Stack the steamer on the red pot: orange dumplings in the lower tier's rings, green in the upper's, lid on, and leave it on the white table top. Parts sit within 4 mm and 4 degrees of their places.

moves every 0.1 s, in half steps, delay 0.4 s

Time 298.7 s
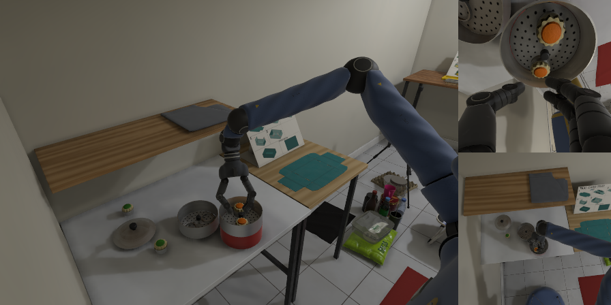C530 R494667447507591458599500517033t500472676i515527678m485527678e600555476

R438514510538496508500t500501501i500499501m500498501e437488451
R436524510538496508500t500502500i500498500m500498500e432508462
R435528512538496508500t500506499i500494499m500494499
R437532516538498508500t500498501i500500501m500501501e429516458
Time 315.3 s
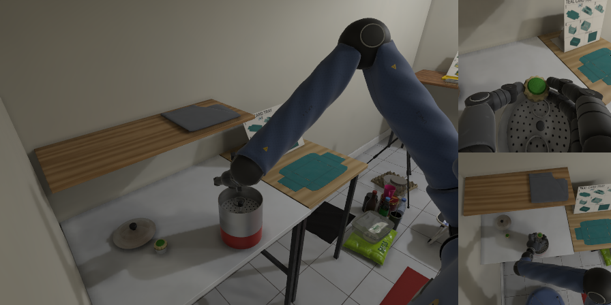C530 R495655467491564576599500511041t500468676i515531677m485533678e576526427

hold
hold
hold
hold
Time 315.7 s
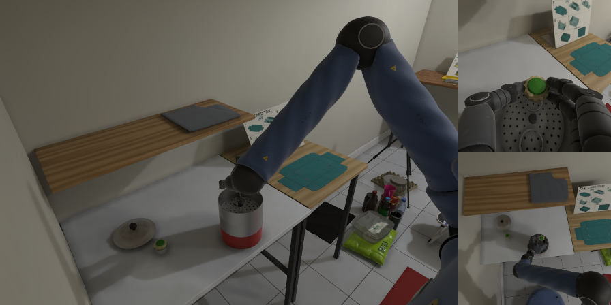C530 R498657466495564577600500506041t500468676i515531677m485533678e574526425

R501498496
hold
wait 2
R498514496500502500500
R497532493
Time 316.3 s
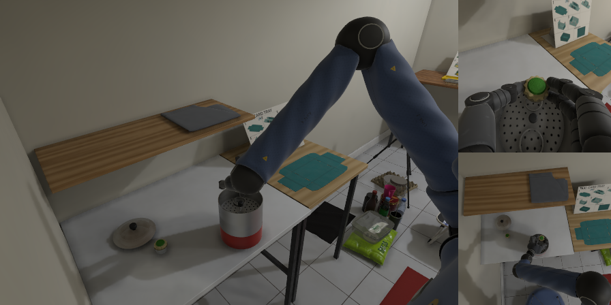C530 R498657465495564577600500506041t500468676i515531677m485533678e573526424

R497546493
R499550494500500500500
R501544496e472528510
R502534497e478522507
R501524496e484518506
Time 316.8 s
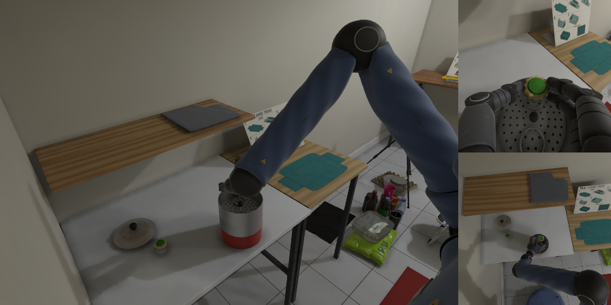C530 R497662465496564577600500505041t500468676i515531677m485533678e569530425

R501516496e487516508
R499508497e493510507
Re497504505
hold
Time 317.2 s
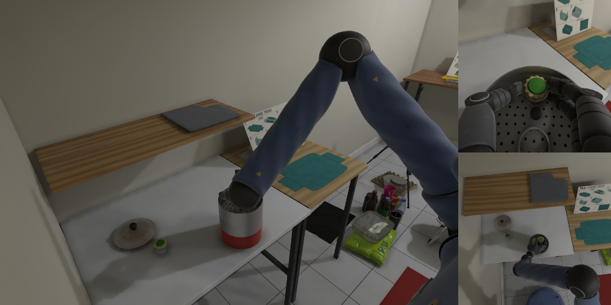C530 R497671465496564577600500505041t500468676i515531677m485533678e564535426

hold
Rt500508498i500494499m500492498
Rt500499500i500499500m500499500
Rt500498500i500501500m500501500
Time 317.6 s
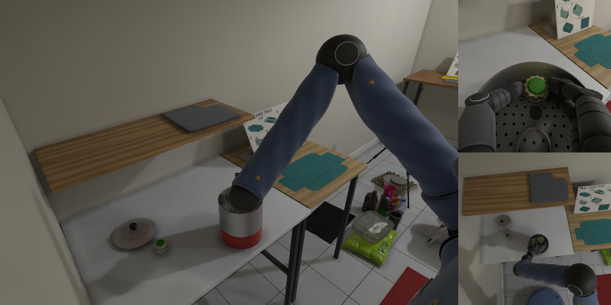C530 R497673465496564577600500505041t500468676i515532677m485533678e563535427

Rt500498500i500503500m500503500
Rt500497500i500504500m500504500
hold
Ri500502500m500502500
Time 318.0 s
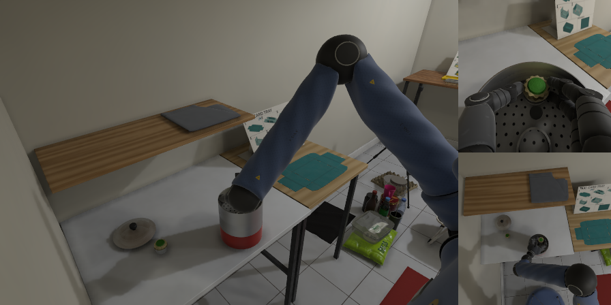C530 R497673465496564577600499505044t500467676i515532678m485534678e563535427

hold
R499484497500500500500t500499500m500499500
R499462497m500499500
R502444497t500498500
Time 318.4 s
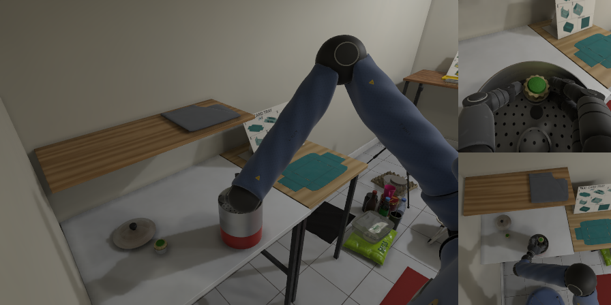C530 R497673465496564576600500505050t500464676i515536678m485538678e563535427

R502436497e533468493
R492438494496504502500t500493500i500507500m500506500e532472495
R473450490488508507500t500493500e524484507
R457458486482512510500m500506500
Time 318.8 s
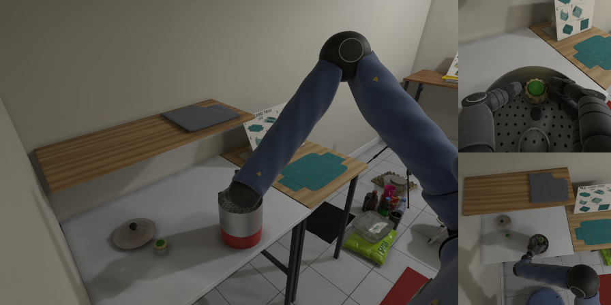C530 R497667464496564576600500505051t500463676i515537678m485537678e567532426

R446460484477516513500
R443462481474518514500
R442466479473518516500
R442474479473518516500
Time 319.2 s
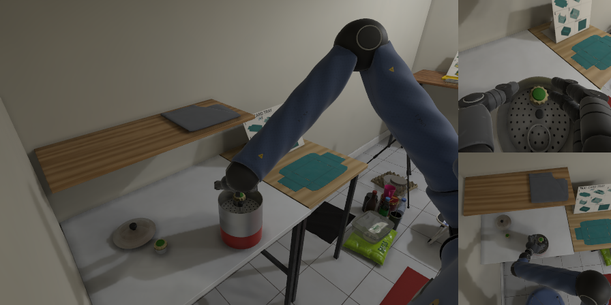C530 R492656463497570571600504500064t500456676i515542678m485542678e574527426

R444486480473518516500
R446498481473518516500e493530536
R449510483475518517500e492534541
R451520484475518517500e492542548
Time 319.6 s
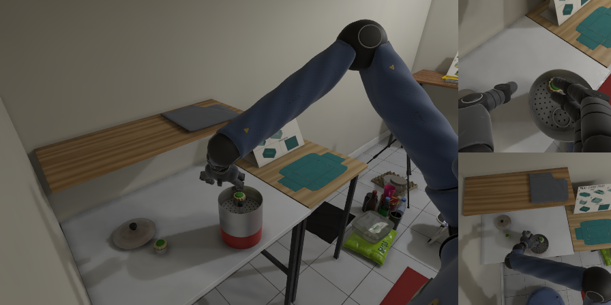C530 R480649459498583556598513484065t500455676i515543678m485543678e576529432

R452530482472518517500
R454536482472518517500
R455540485472518517500
R458544484473516516500
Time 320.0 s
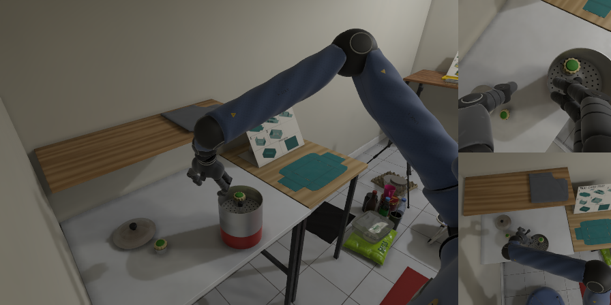C530 R468651455495592539592520467065t500455676i515543678m485543678e574536440

R458544484473518516500
R459544482473518518500
R459544485473518518500
R459544485472518517500
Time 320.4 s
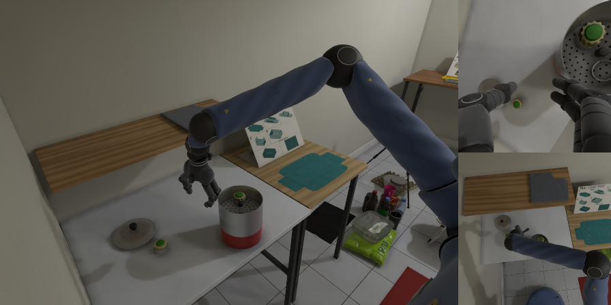C530 R458660452488597521584521450065t500455676i515543678m485543678e572547452

R459544485472518517500e504572555
R458546484472518517500
R459548482472518517500
R459550482473518518500
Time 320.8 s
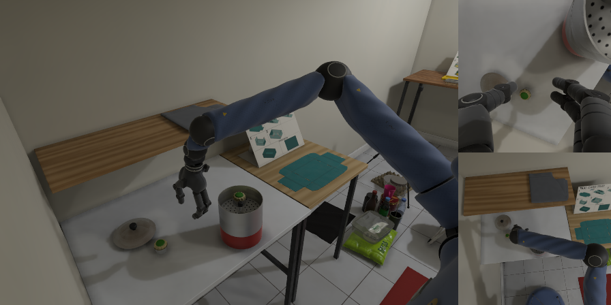C530 R448670448478598503574519435065t500455676i515543678m485543678e573562465

R457550486473518518500
R458548484472516517500
R459546485475516517500
R466540487478514515500
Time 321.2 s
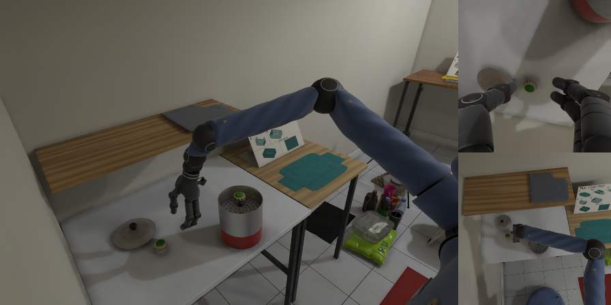C530 R439680445466593488562512422065t500455676i515543678m485543678e574578475

R476530489483512511500
R487516491490508508500
hold
R499498494
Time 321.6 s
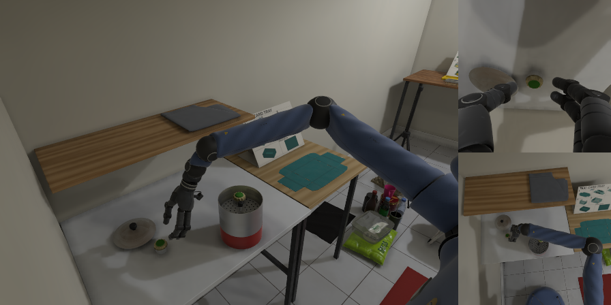C530 R430690443455586476551502414065t500455676i515543678m485543678e575595483

R501498496499500502500
hold
hold
hold
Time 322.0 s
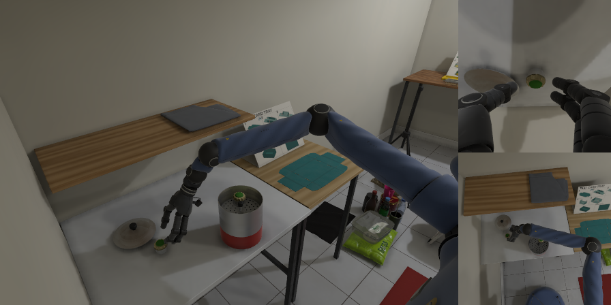C530 R428692442451583474548500412065t500455676i515543678m485543678e575600485

R490510493
R482526488e474514488
R475540483e465524484
R473540482503500499500t500504500i500496500m500496500
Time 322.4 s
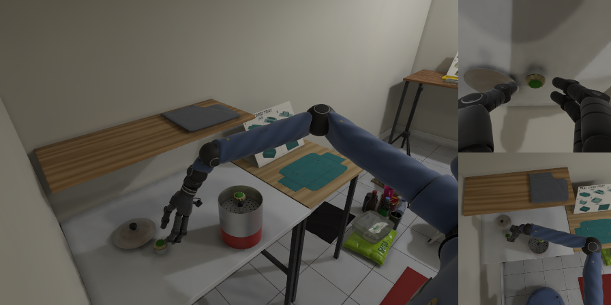C530 R428692442451583473548500412065t500455676i515543678m485543678e576600485

R482538488t500512500i500488500m500488500
R489528491
R498514496t500512500i500488500m500488500
R499500497t500501500i500499500m500499500
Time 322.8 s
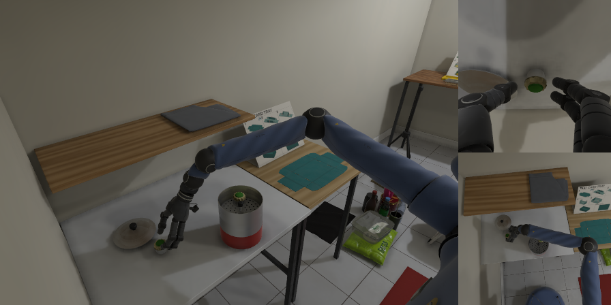C530 R423700440452583473548500412064t500456676i515543678m485543678e570604482

Rt500506498i500497499m500495499
Rt500513496i500493498m500490497
Rt500516495i500490497m500487496
Rt500517495i500488497m500484496
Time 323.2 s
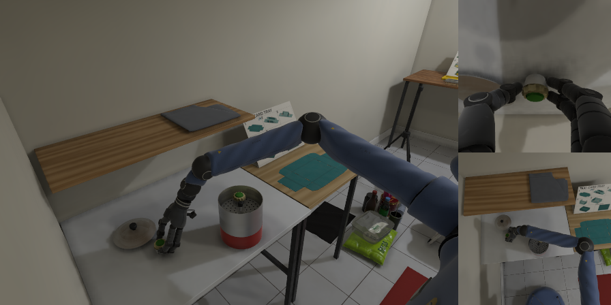C530 R422704439451583474548500412044t500466677i515531678m485534678e568607482

hold
hold
R504480498500496500500
R514462497500492500500
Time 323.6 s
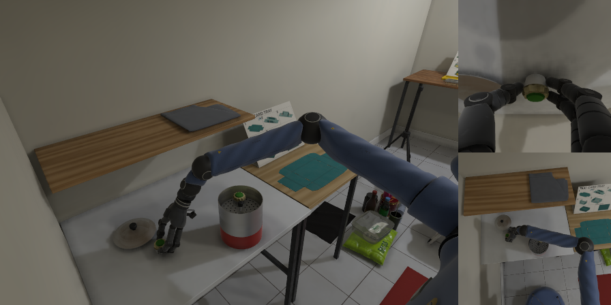C530 R421704439451583474548500412041t500468676i515530677m485533678e568607482

R531442497500484500500
R548432496500476500500
R559424494500470500500e540452512
R564422494500466500500e541444508
R567422494498464499500
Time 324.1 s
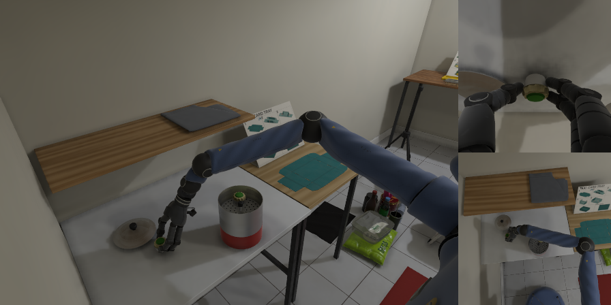C530 R424699439452583472551500414041t500468676i515530677m485533678e571603483

R568424495499464497500
R573430495499462497500
R573432498499462497500
R575438499498462499500
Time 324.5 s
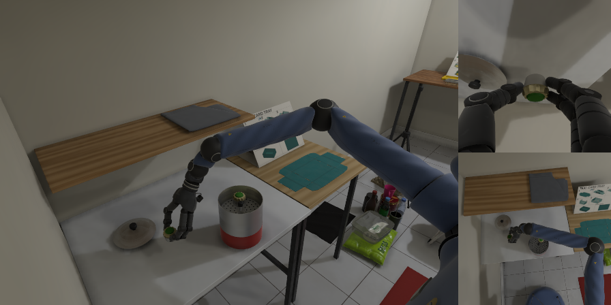C530 R437684438459583462569501428041t500468676i515530677m485533678e582591486

R577440500498462499500
R577442503499464497500e529444488
R579444504499464497500e527438482
R579448507499462497500
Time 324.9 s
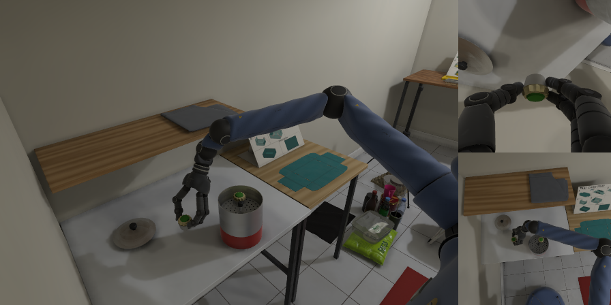C530 R453669437471583453586501449041t500468676i515530677m485533678e591580486

R580456512499462497500
R578466516499464497500
R576482519499464497500
R576502519499464497500
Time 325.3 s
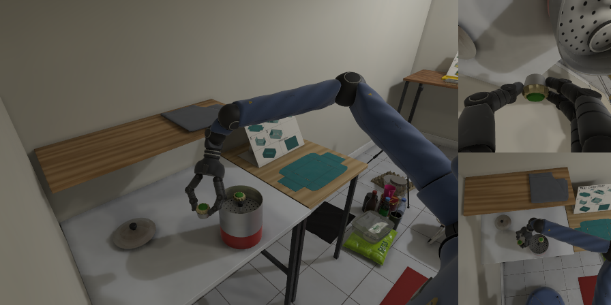C530 R470657438484583447596501474041t500468676i515530677m485533678e599567484

R572516518499466497500
R556524513499474497500
R538522508501482498500
R519514503
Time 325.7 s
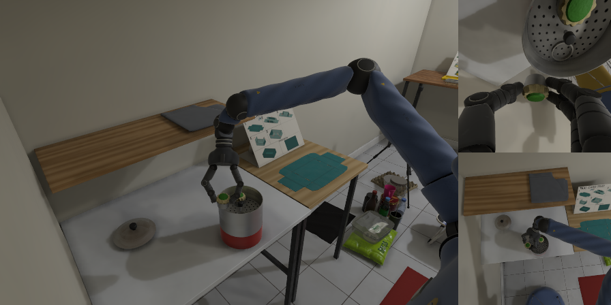C530 R487652442498583444600502500041t500468676i515530677m485533678e605557480

R507502500
hold
R499496497501500498500
hold
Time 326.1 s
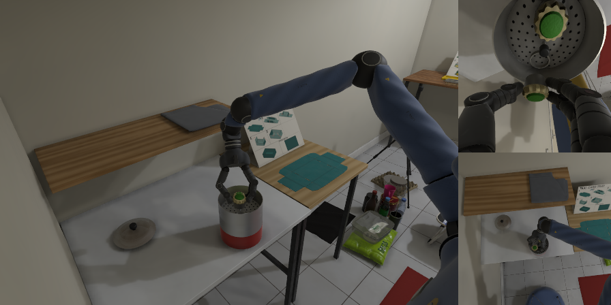C530 R498657445508583445599501516041t500468676i515530677m485533678e606553477

R501498496
hold
hold
R502520501
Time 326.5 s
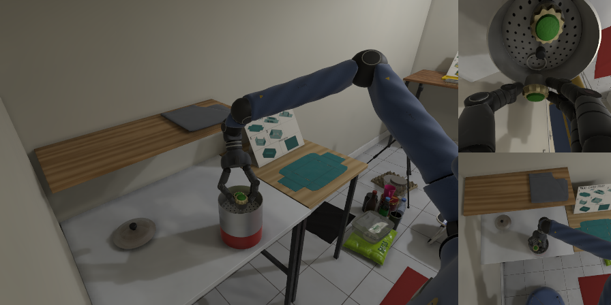C530 R498657446509583445599500517041t500468676i515530677m485533678e605552477

R502546504500502500500
R502558504
R502556501
R499542497
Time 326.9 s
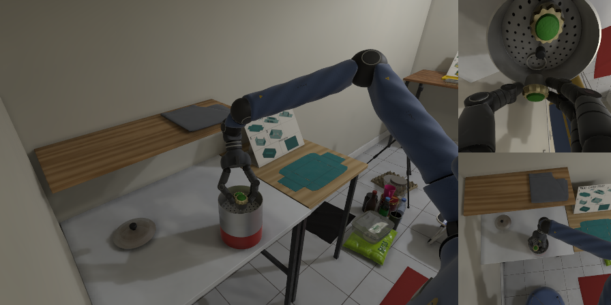C530 R499658445509583445599500517041t500468676i515530677m485533678e605553477

R501526496
R501512496
hold
hold
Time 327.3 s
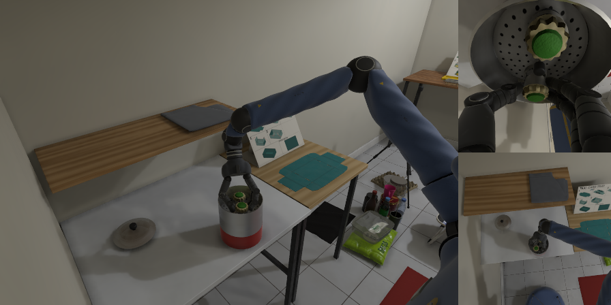C530 R499670447509583445599500516041t500468676i515530677m485533678e603560481

Rt500512497i500492498m500488497
Rt500504499i500497499m500496499
Rt500499500i500501500m500501500
Rt500498500i500502500m500502500
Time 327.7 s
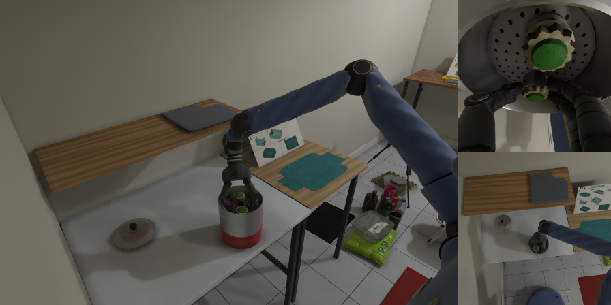C530 R499673446509583445599500516041t500468676i515530677m485533678e603561482

Rt500497500i500503500m500503500
Rt500497500i500504500m500503500
Rm500503500
Rm500501500
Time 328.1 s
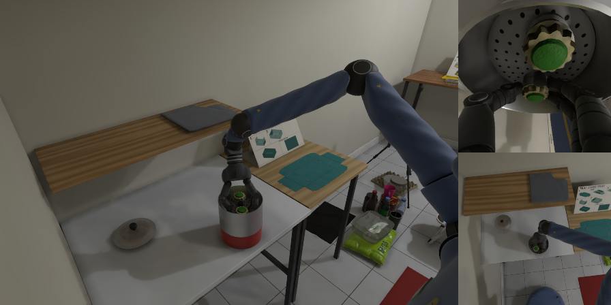C530 R499673447509583445599500516044t500466676i515531677m485535678e603561482

R501492498t500499500i500503500
R501474498t500498500
R499452497i500502501
R498438496t500499501
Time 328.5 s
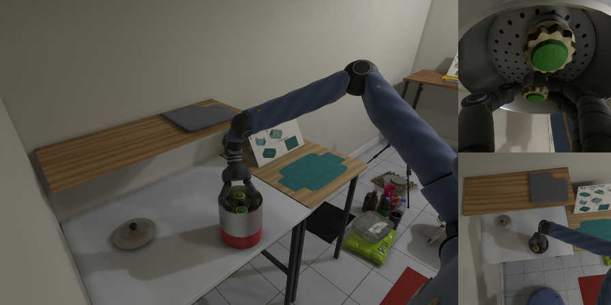C530 R499673446509583445599500516050t500463676i515534677m485538678e603561482

R496436495503498499500t500503501i500497501m500496500
R482444498508492503500i500495500m500495500e481454459
R467454500512486508500t500505500i500495500e465450448
R451458499517482511500t500505500i500495500m500495500
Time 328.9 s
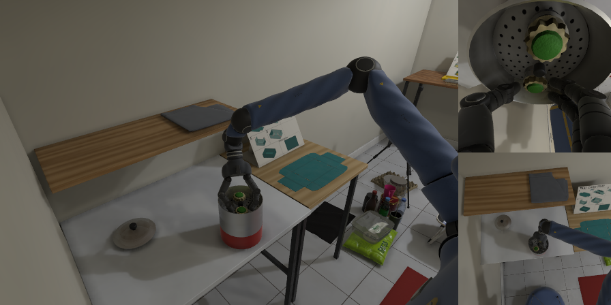C530 R499665447508583445599501516053t500461676i515537678m485538678e605557480

R441458502522478514500t500503499i500498500m500499500e445456435
R437462501523476515500t500507498i500495499m500495499e443468438
R435468498523476515500t500502500i500499500m500499500e443474441
R430484497523476515500t500504499i500496499m500497499e439488450
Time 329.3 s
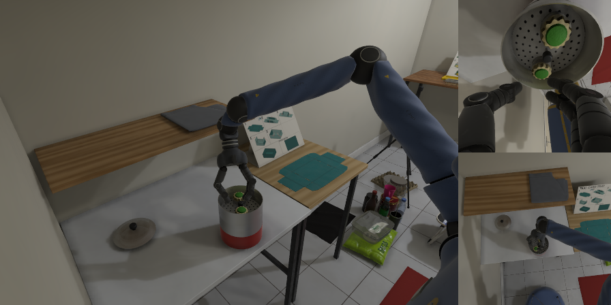C530 R492654447508588453597504525043t500466677i515532678m485533678e599546469

R426498496525476517500t500498501i500501501m500500501e437500458
R420516495525476517500e435508460
R415528492525476517500m500501501e432524472
R413538490525476517500i500501500e432532476
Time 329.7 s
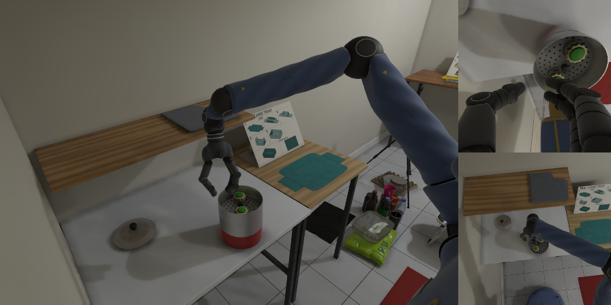C530 R478648448505595469590509543036t500471676i515529678m485530677e587540456

R413542493525478517500e437530473
R416540493524476518500e440538482
R416538493524476518500e443538484
R415538499524476518500e444536480
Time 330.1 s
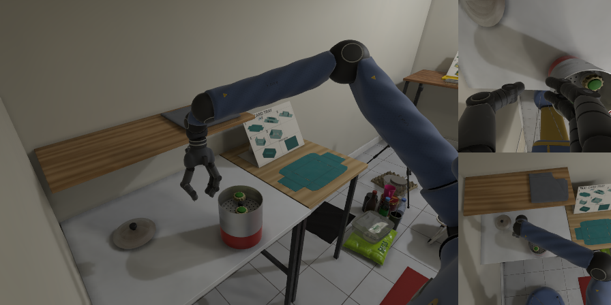C530 R459654448498599487579509560038t500469676i515530679m485530678e573543449

R413540500524476518500e444548487
R413544505524478518500e444554490
R410546510524478518500e445560493
R410546510522476517500e446564495
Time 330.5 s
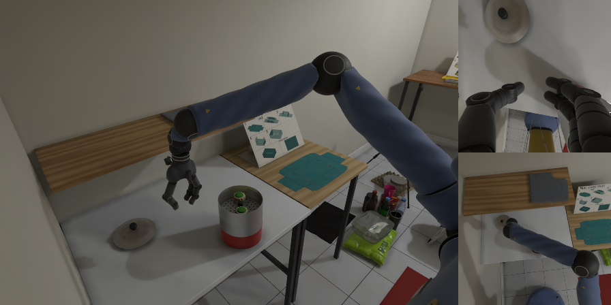C530 R440663448488599502566506575038t500469676i515530678m485530678e561549443

R411548511522476517500e450572500
R412550514524478518500e453576502
R414552515524478518500e455582504
R418550515522478517500e459580504
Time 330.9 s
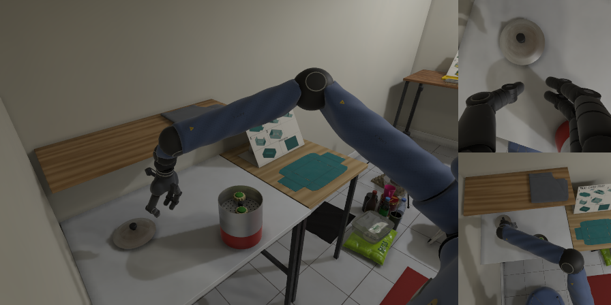C530 R420672450475596515552500586038t500469676i515530678m485530678e549561440

R424546514521478516500e463570497
R440536511517482514500e472552496
R460526507514488512500e482546505
R482512502
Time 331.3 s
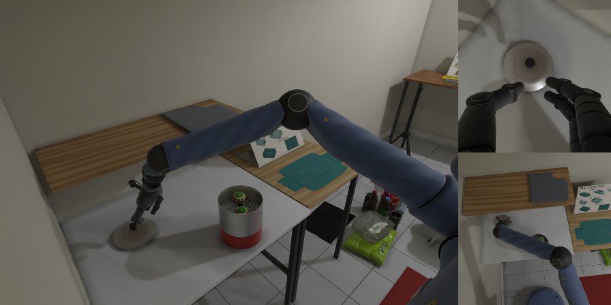C530 R401683455462589525537490592038t500469676i515530678m485530678e540576439

hold
R500496500501500503500
hold
hold
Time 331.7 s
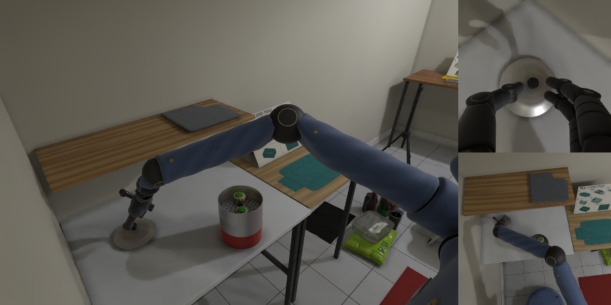C530 R391689457454584529529483594038t500469676i515530678m485530678e535584439

hold
hold
hold
R501498498
hold
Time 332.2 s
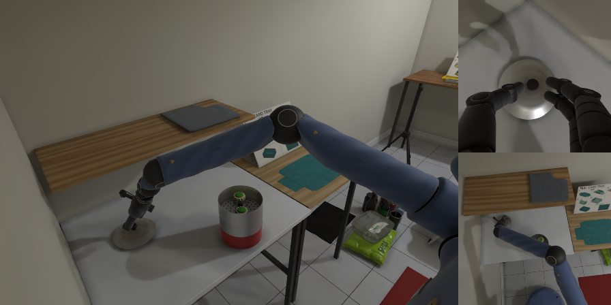C530 R391689457453583529529484594038t500469676i515530678m485530678e536584439

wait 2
R488514500
R474530502t500504500i500495500m500495500
R474540502500498500500t500505500e474562495
R485534505i500495500m500495500e486560510
R498520503t500505500i500494500m500495500e492540509
Rt500505500i500495500m500495500e494518501
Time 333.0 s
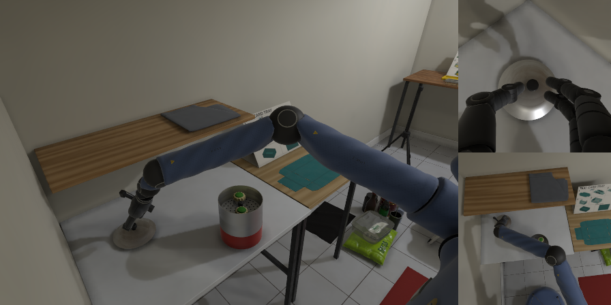C530 R389692457453583529529484594038t500469676i515530678m485530678e533588438

Rt500501500i500499500m500499500
R499496497t500502499i500498499m500497499
Rt500507497i500495498m500493497
Rt500512495i500491496m500490496
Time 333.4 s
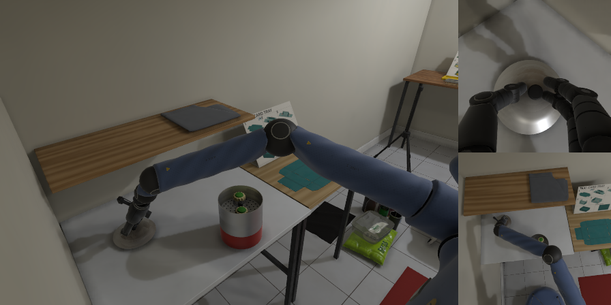C530 R387698459453584529529484594026t500475676i515524678m485524678e532594439

Rt500511496
Rt500511496i500494498m500489497
Rt500510497
Rm500488497
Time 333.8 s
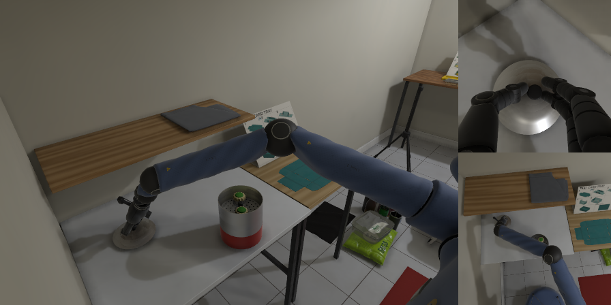C530 R386698459453583529529484594021t500478676i515520677m485523678e532595439

Rm500487496
Rt500510497i500499500
hold
hold
R507482497i500499500m500486496
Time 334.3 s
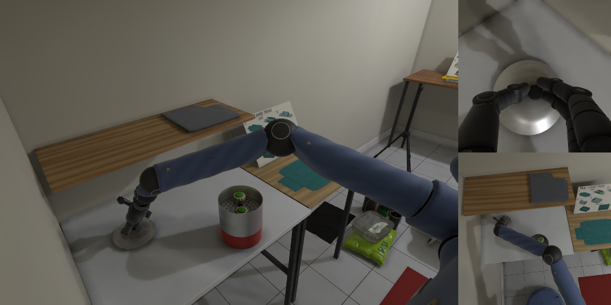C530 R386698459453583529529484594015t500480675i515512674m485523678e532595439

R517464497
R538450496
R558444495
R574438496t500510496i500499500m500484495
R580434495
